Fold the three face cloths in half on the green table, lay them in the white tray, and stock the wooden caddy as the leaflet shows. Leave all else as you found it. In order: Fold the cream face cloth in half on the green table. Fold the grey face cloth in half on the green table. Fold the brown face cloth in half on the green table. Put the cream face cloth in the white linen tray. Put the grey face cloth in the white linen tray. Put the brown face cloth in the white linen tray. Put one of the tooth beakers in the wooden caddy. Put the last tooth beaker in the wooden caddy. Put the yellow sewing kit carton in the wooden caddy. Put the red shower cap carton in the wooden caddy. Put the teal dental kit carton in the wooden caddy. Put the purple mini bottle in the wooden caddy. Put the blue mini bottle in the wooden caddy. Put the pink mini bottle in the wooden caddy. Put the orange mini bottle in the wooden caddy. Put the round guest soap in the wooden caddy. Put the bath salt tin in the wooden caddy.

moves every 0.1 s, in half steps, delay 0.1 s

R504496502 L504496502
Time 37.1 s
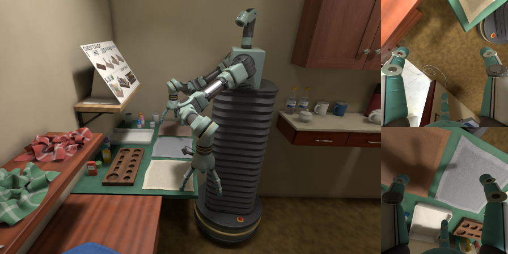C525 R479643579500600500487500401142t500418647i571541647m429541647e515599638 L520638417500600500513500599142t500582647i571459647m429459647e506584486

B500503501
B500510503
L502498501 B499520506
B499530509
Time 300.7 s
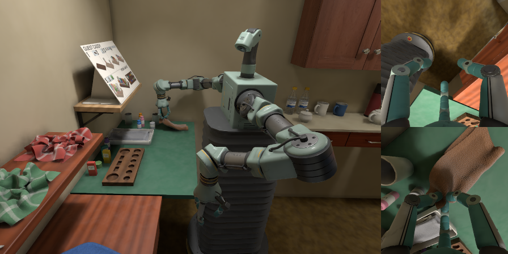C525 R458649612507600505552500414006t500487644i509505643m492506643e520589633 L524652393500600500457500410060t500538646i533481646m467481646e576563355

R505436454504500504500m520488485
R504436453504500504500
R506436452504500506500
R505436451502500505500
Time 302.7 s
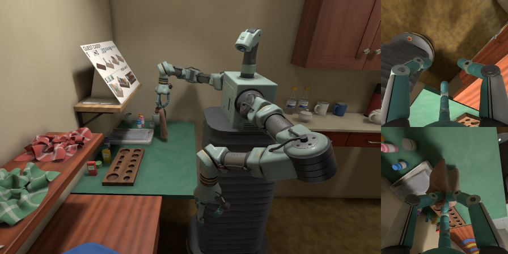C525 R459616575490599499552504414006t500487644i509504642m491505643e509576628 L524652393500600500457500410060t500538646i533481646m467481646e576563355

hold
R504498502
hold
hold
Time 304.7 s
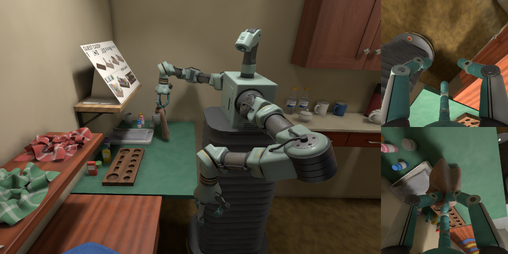C525 R460616575490599499552504414006t500487644i509504642m491505643e509576628 L524652393500600500457500410060t500538646i533481646m467481646e576563355

hold
hold
hold
hold
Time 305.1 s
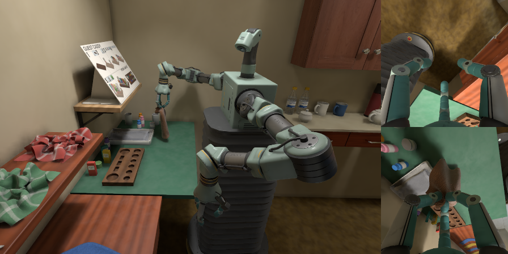C525 R460616575490599499552504414006t500487644i509504642m491505643e509576628 L524652393500600500457500410060t500538646i533481646m467481646e576563355

hold
hold
R497506501500502504500
R491518500501502512500
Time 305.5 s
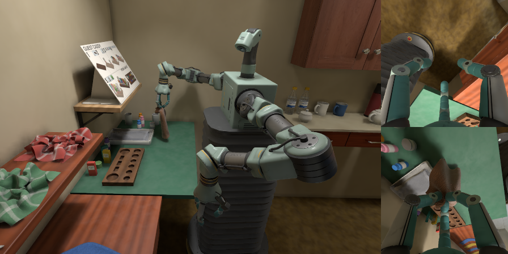C525 R460616575490599499552504414006t500487644i509504642m491505643e509576628 L524652393500600500457500410060t500538646i533481646m467481646e576563355

R485534499501502521500
R478544500501500525500
R471550499500500527500e513558497
R466550501500500527500
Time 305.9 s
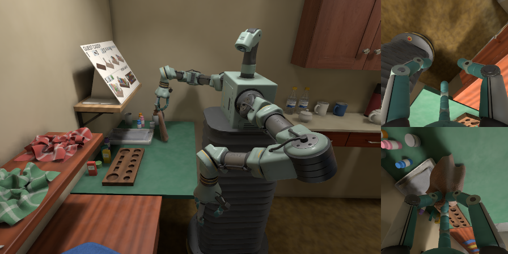C525 R455623575477597500550511414006t500487644i509504642m491505643e511583629 L524652393500600500457500410060t500538646i533481646m467481646e576563355

R462548499500500527500
R459546502501500525500i480489486
R459546502499500524500
R459546502499500524500
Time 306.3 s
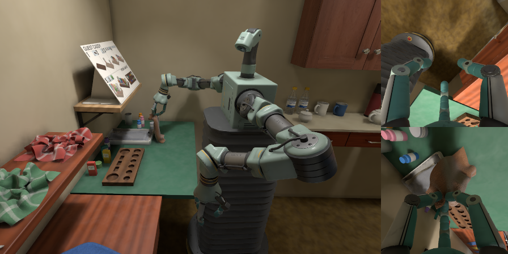C525 R448632575464593500548518414006t500487644i509504642m491505643e514592628 L524652393500600500457500410060t500538646i533481646m467481646e576563355

R459544502499500524500
R454540502500500522500
R450532502500500522500
R445524502501500521500
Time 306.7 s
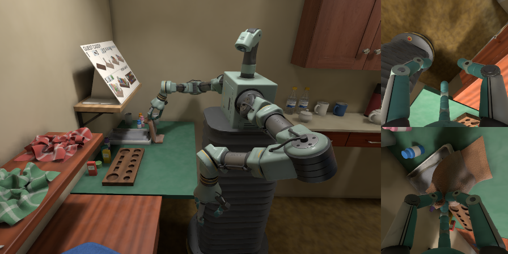C525 R441638575453588499545523414006t500487644i509504642m491505643e515598627 L524652393500600500457500410060t500538646i533481646m467481646e576563355

R444518501499500520500
R441516502500500518500
R441516502499500520500
R439516501499500520500
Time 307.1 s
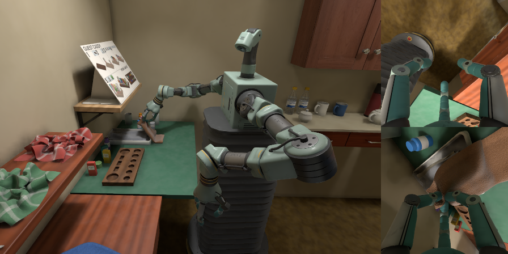C525 R429642575443582499542529414006t500487644i508504642m491505643e514604623 L524652393500600500457500410060t500538646i533481646m467481646e576563355

R440516499500502518500
R440516499500502518500t500518490
R440516499501500516500
R441516502501500516500
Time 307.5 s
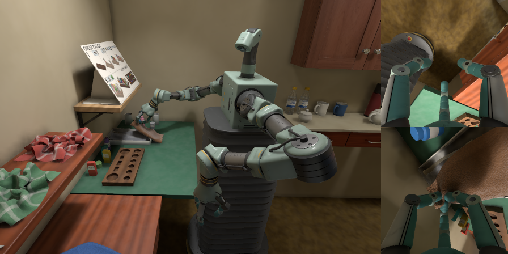C525 R418645575435576500539533414006t500487644i508504642m491505643e512609619 L524652393500600500457500410060t500538646i533481646m467481646e576563355

R442516500499500515500
R442516500499500515500m521488484
R451512500500500513500
R462508501499500511500
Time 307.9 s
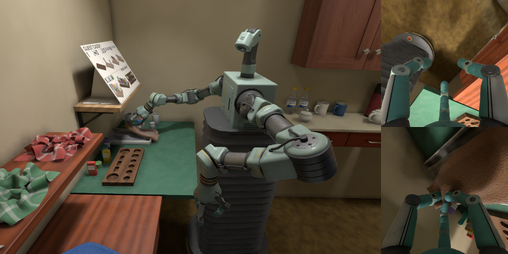C525 R409648575430571499536535414006t500487645i508504642m491505643e509612615 L524652393500600500457500410060t500538646i533481646m467481646e576563355

R479504501
R491500500500500504500
hold
hold
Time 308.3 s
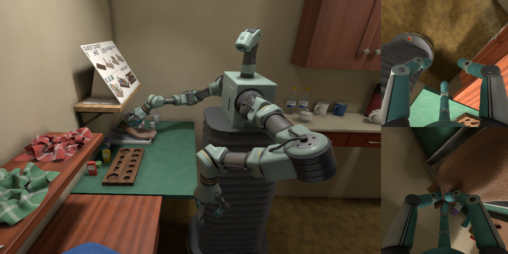C525 R405649575427568499535537414006t500487645i508504642m491505643e508613612 L524652393500600500457500410060t500538646i533481646m467481646e576563355

hold
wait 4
R513488502
R523476503
R538458504498500499500
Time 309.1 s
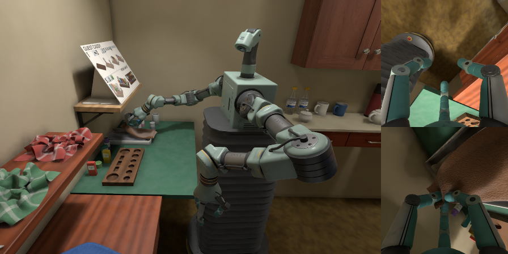C525 R405649575427568499535537414006t500487645i508504642m491505643e508613613 L524652393500600500457500410060t500538646i533481646m467481646e576563355

R548446502
R557438502499500497500
R560438501
R560438501501500494500
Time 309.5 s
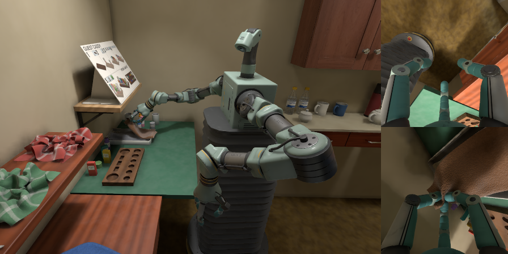C525 R413640575427569499535536414006t500487645i508504642m491505643e512609619 L524652393500600500457500410060t500538646i533481646m467481646e576563355

R560438501500500491500
R560438501500500487500
R563440500499498484500
R562440502498498481500
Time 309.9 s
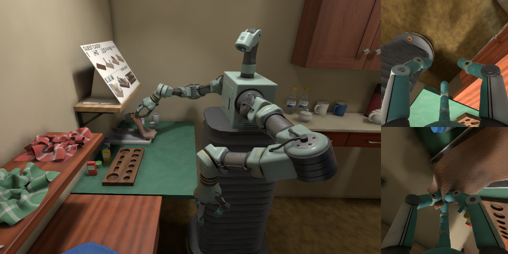C525 R423630575431572499537535414006t500487645i508504642m491505643e513602624 L524652393500600500457500410060t500538646i533481646m467481646e576563355

R562442502499500479500
R562442502499500479500
R563442500502500479500i480489486
R564444498500500478500
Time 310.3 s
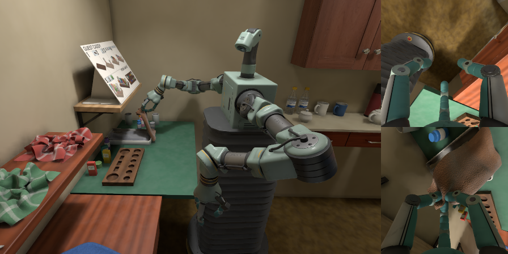C525 R434621575440580499541530414006t500487644i508504642m491505643e513593627 L524652393500600500457500410060t500538646i533481646m467481646e576563355

R564450492502500474500
R568460485500500469500t500518489
R570470477501498462500
R570476472500500460500
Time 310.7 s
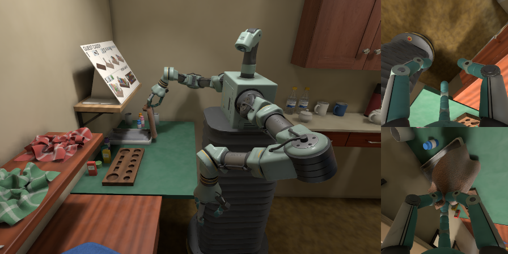C525 R445613574453588499545523414006t500487644i509504642m491505643e511583628 L524652393500600500457500410060t500538646i533481646m467481646e576563355

R571480466501500458500
R570484463500500460500
R570490459501500462500
R567496455499500466500i479489485
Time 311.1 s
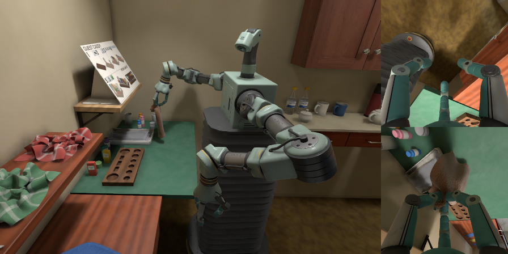C525 R456611569472596500549514414006t500487644i509504642m491505643e507577626 L524652393500600500457500410060t500538646i533481646m467481646e576563355

R565500450499500470500
R563504446500498473500
R561504446500500473500
R560506443500500473500
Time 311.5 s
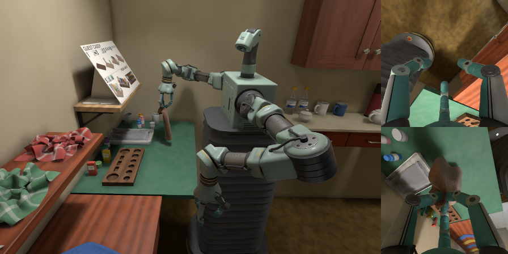C525 R467611561490599500551505414006t500487644i509504643m491505643e502571622 L524652393500600500457500410060t500538646i533481646m467481646e576563355

R561506446499500475500e463492461
R562506448499500475500e463500461
R565508452501500476500e466502465
R569512461501500476500e472504470
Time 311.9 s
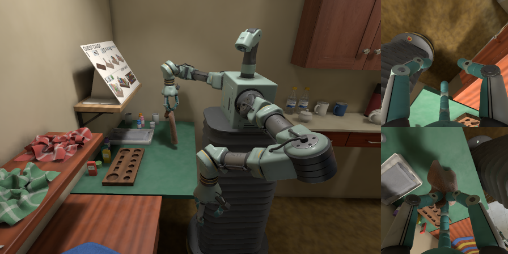C525 R479612550506600500551497414006t500488644i509504643m491505643e494569615 L524652392500600500457500410060t500538646i533481646m467481646e576563355

R573514467500500478500e479504478
R575518475499500479500
R575518480498500481500
R564514483499498484500
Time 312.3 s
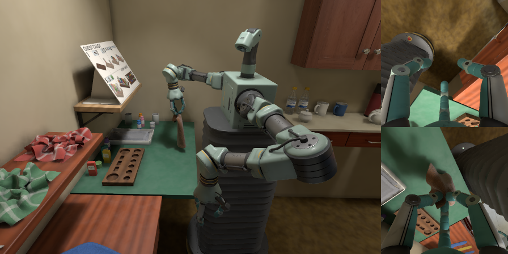C525 R491615544519598500550491414005t500488644i509504643m491505643e492569612 L524652392500600500457500410060t500538646i533481646m467481646e576563355

R551512488500500487500
R530506493500500491500
hold
hold
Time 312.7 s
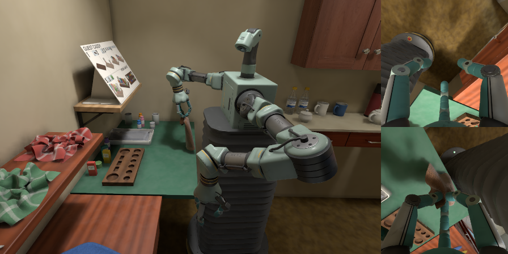C525 R499617542526597500550487414005t500488644i509504643m491505643e491571610 L524652392500600500457500410060t500538646i533481646m467481646e576563355

hold
hold
hold
hold
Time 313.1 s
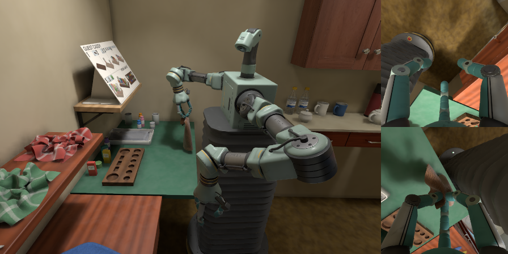C525 R500617541526596500549487414005t500488644i509504643m491505643e491571610 L524652392500600500457500410060t500538646i533481646m467481646e576563355

hold
hold
hold
hold
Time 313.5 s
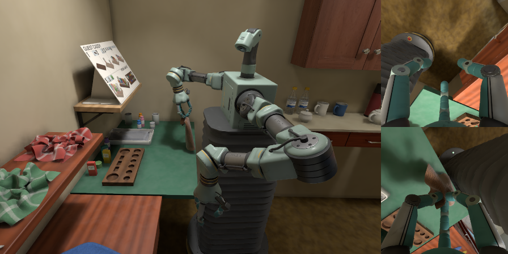C525 R500617541526596500549487414005t500488644i509504643m491505643e491571610 L524652392500600500457500410060t500538646i533481646m467481646e576563355

hold
hold
hold
hold
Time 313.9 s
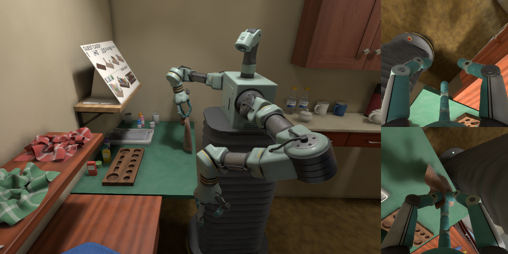C525 R500617541526596500549487414005t500488644i509504643m491505643e491571610 L524652392500600500457500410060t500538646i533481646m467481646e576563355

hold
hold
hold
hold
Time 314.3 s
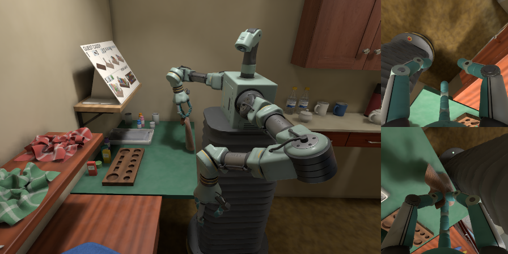C525 R500617541526596500549487414005t500488644i509504643m491505643e491571610 L524652392500600500457500410060t500538646i533481646m467481646e576563355

hold
hold
hold
hold
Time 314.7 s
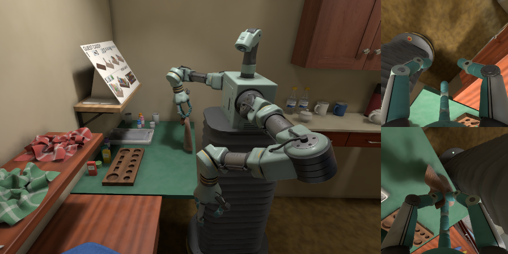C525 R500617541526596500549487414005t500488644i509504643m491505643e491571610 L524652392500600500457500410060t500538646i533481646m467481646e576563355

hold
hold
hold
hold
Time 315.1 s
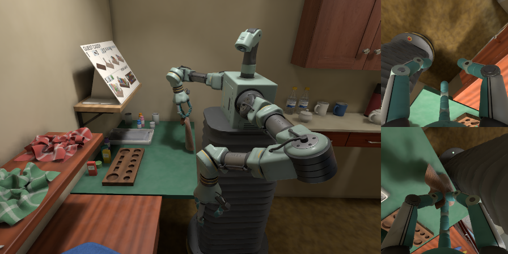C525 R500617541526596500549487414005t500488644i509504643m491505643e491571610 L524652392500600500457500410060t500538646i533481646m467481646e576563355

hold
hold
hold
hold
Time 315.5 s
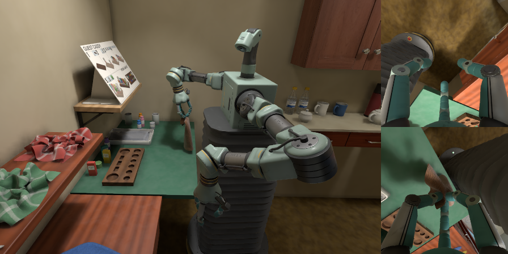C525 R499617541526596500549487414005t500488644i509504643m491505643e491571610 L524652392500600500457500410060t500538646i533481646m467481646e576563355

hold
hold
hold
hold
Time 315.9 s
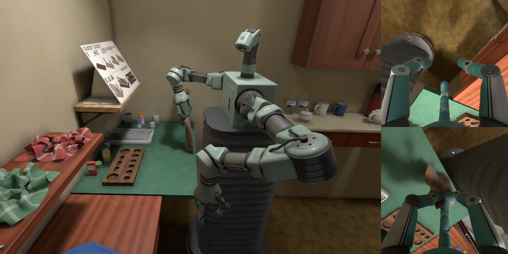C525 R500617541526596500549487414005t500488644i509504643m491505643e491571610 L524652392500600500457500410060t500538646i533481646m467481646e576563355

hold
hold
hold
hold
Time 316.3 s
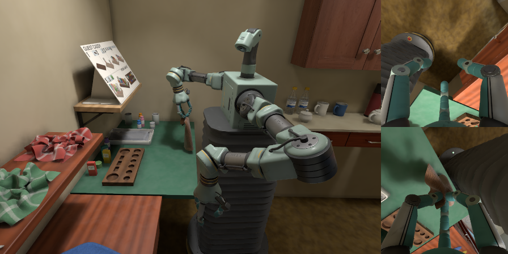C525 R500617541526596500549487414005t500488644i509504643m491505643e491571610 L524652392500600500457500410060t500538646i533481646m467481646e576563355

hold
hold
hold
hold
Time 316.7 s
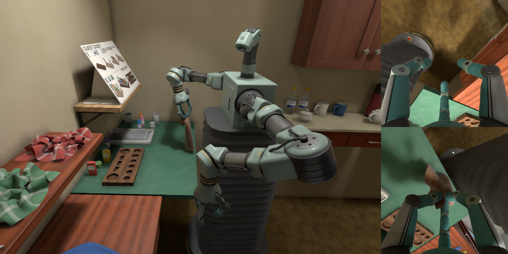C525 R500617541526596500549487414005t500488644i509504643m491505643e491571610 L524652392500600500457500410060t500538646i533481646m467481646e576563355

hold
hold
hold
R498508499
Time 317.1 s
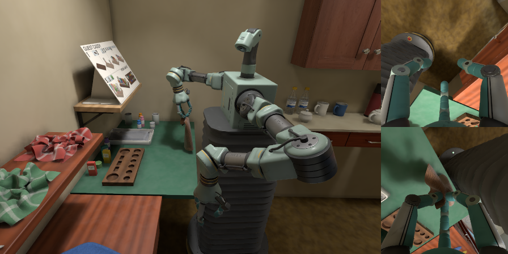C525 R500617541526596500549487414005t500488644i509504643m491505643e491571610 L524652392500600500457500410060t500538646i533481646m467481646e576563355

R493520496499500502500
R481538493
R473548491500498504500
R465554489499498506500
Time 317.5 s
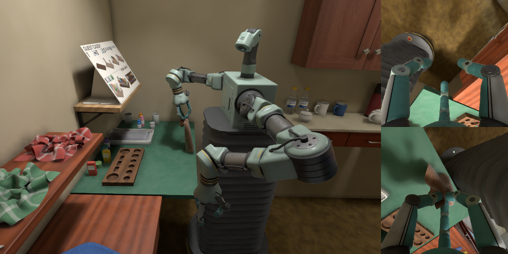C525 R498620541526597500549487414005t500488644i509504643m491505643e490573610 L524652392500600500457500410060t500538646i533481646m467481646e576563355

R461554489500500509500
R460554491
R458552490499500506500
R457552492499500506500e499554484
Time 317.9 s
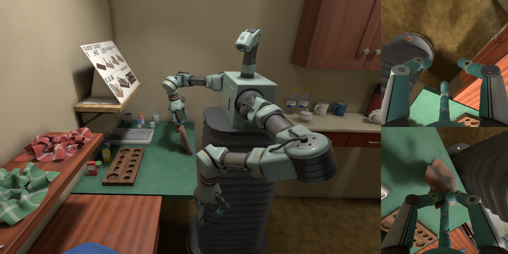C525 R490631538522597500550489414005t500488644i509504643m491505643e489583607 L524652392500600500457500410060t500538646i533481646m467481646e576563355

R457552492498500508500
R457552496500500509500
R458552499
R455550504499500506500
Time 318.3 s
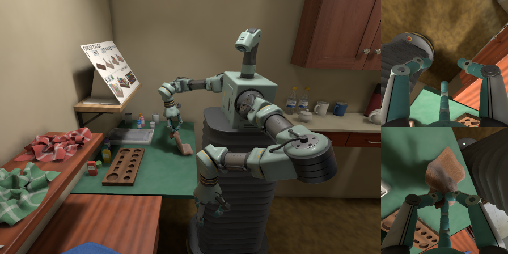C525 R484639537519598500551490414005t500488644i509504643m491505643e489589605 L524652392500600500457500410060t500538646i533481646m467481646e576563355

R454552506500500504500
R454552506499500506500
R454552506
R454550506499500506500
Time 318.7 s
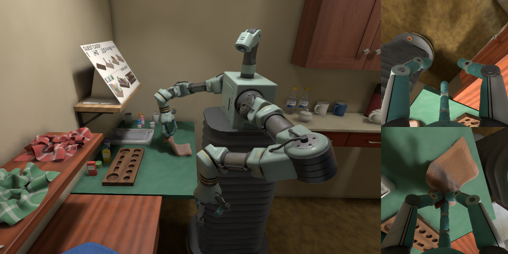C525 R476649537517599500551491414005t500488644i509504643m491505643e490596603 L524652392500600500457500410060t500538646i533481646m467481646e576563355

R453550508
R452548507500500504500e508544479
R449546508
R448544510
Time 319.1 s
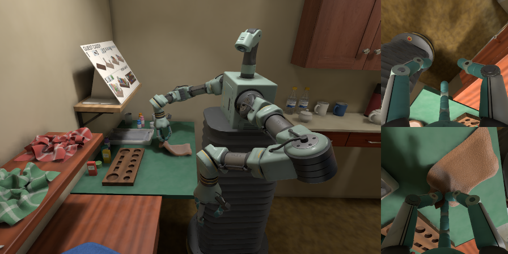C525 R466658538514599500551492414005t500488644i509504643m491505643e492605599 L524652392500600500457500410060t500538646i533481646m467481646e576563355

R448544510
R451546509
R455546509
R468544506
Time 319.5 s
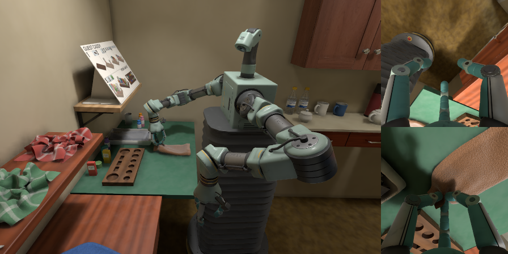C525 R457667540514599500551493414005t500488644i509504643m491505643e492610595 L524652392500600500457500410060t500538646i533481646m467481646e576563355

R479536505
R492522503
R498510504
hold
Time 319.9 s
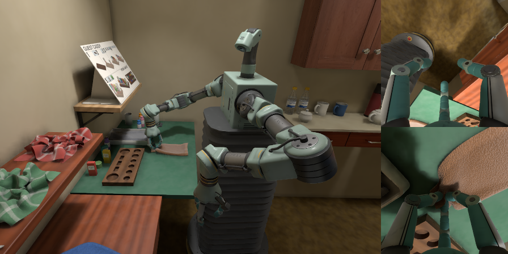C525 R453672540514599500551493414005t500488644i509504643m491505643e492613593 L524652392500600500457500410060t500538646i533481646m467481646e576563355

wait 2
Rt500513493i484491489m516491489
Rt500510495i488494493m512493493
R505500503t500509496i490495494m511494494
Rt500503499i496499498m504498498
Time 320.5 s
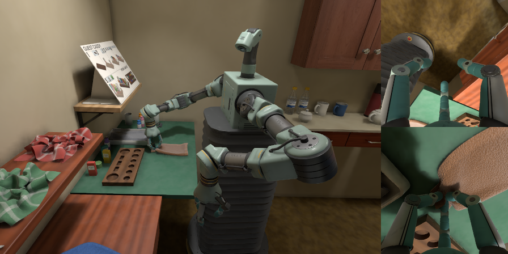C525 R453672540513599500551493414006t500487644i509504643m491505643e492613593 L524652392500600500457500410060t500538646i533481646m467481646e576563355

Rt500495501i506504502m494503502
R505502503t500492502i509506503m491505503
Rt500492502i510506503m490505503
Rt500493502i509505503m491504503
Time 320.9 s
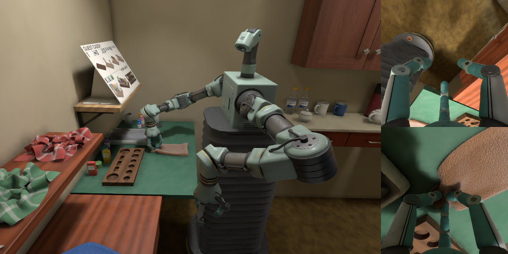C525 R453673540513599500551493414017t500482645i513508645m486508645e493613593 L524652392500600500457500410060t500538646i533481646m467481646e576563355

R505502503t500492502i510506503m491504503
Rt500493501i509505502m492504502
R505502503t500492501i510505502m491505502
Rt500494500i508504501m491505501
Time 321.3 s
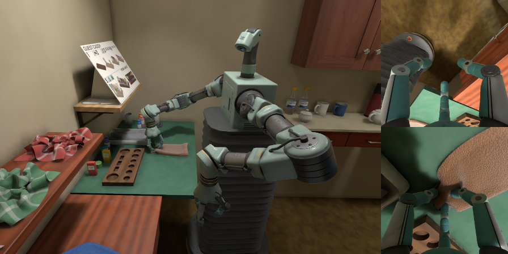C525 R454673540513599500551493414033t500474647i522513647m481511646e493613593 L524652393500600500457500410060t500538646i533481646m467481646e576563355

R506500501t500493500i508504500m489506501
R506502501m489506501
R508502502i506503500m487507502
Rt500502500
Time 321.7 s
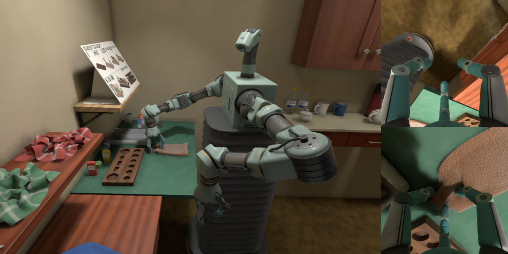C525 R454673540513599500551493414047t500467647i528517647m476514645e493613593 L524652392500600500457500410060t500538646i533481646m467481646e576563355

Rt500501500i506502500m487508502
R507502499i505502500
Rt500497499i506502500m486509501
Rt500497500m487508502
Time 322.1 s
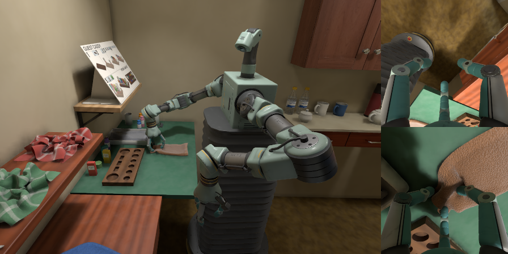C525 R454673541513599500551493414051t500468647i531518646m472516646e493613594 L524652393500600500457500410060t500538646i533481646m467481646e576563355

R507502499t500496500i506503501m485509502
Rt500497500
R508502497t500496500i507504501m483510502
hold
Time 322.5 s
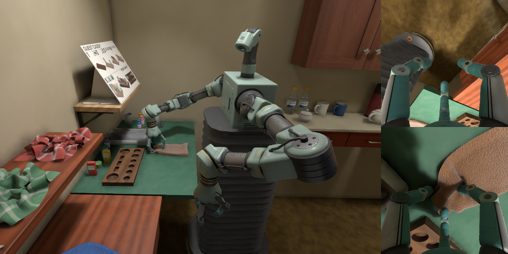C525 R455673541513599500551493414058t500464647i534519647m468518645e493613594 L524652393500600500457500410060t500538646i533481646m467481646e576563355

Rt500498500i506503500m484509501
Rm485509502
R505504498i503501500
Rt500501500i502501500m492505502
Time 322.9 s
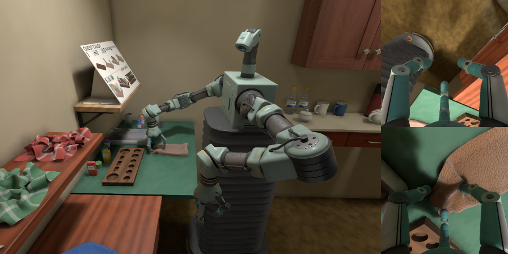C525 R455673541513599500551493414065t500461647i537521646m464520646e493613594 L524652393500600500457500410060t500538646i533481646m467481646e576563355

Rt500505499i495497499m503499500
Rt500508498i490494498m509495499
R502494501500500500500
R505486503
R507472504502502501500t500502500i498499500m504499500
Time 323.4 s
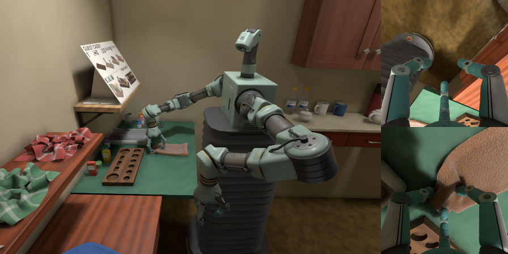C525 R455673540513599499551493414050t500469645i529517645m469517645e493613594 L524652392500600500457500410060t500538646i533481646m467481646e576563355

R506458501t500501501i500500501
R503452499503510504500t500500501i502501501
R500456500502520510500t500492502i505503502m495503502
R500468500501532516500t500491501i505503501m494503501
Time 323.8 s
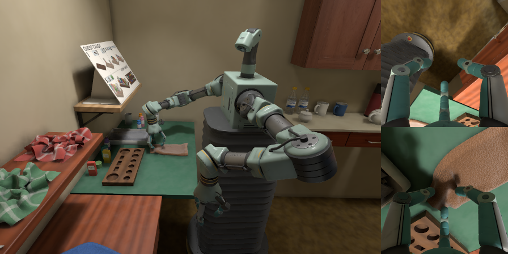C525 R455666540511599500547495412050t500468646i529517646m471517646e492609596 L524652393500600500457500410060t500538646i533481646m467481646e576563355

R500476500498532517500m495503501
R502486501
hold
hold
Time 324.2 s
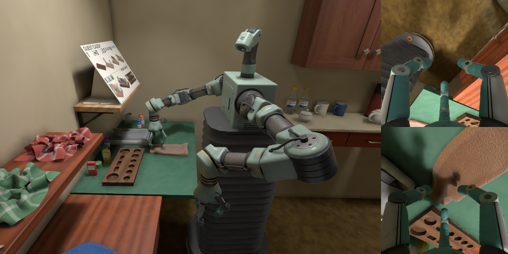C525 R455663540503600498535497406061t500461647i533519646m467519647e493607599 L524652392500600500457500410060t500538646i533481646m467481646e576563355

R501496503496494500500t500502500i499499500m502499500
R499494502490488502500t500510500i492495500m509495500
R499490502483478503500t500512500i490494500m510494500
R499488502476472504500t500512500i490494500m511494500
